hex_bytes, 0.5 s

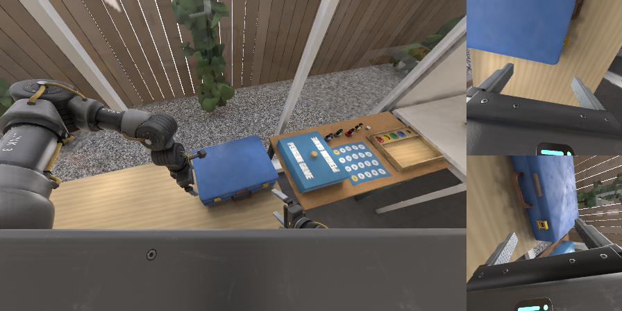R 177 655 173, -42 57 71, -16 -81 56, 109. L -163 595 253, 13 99 3, 28 -1 -96, 110. Base. Head 0 58. Camera 838, 0 85 53, 100 0 0

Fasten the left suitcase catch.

done
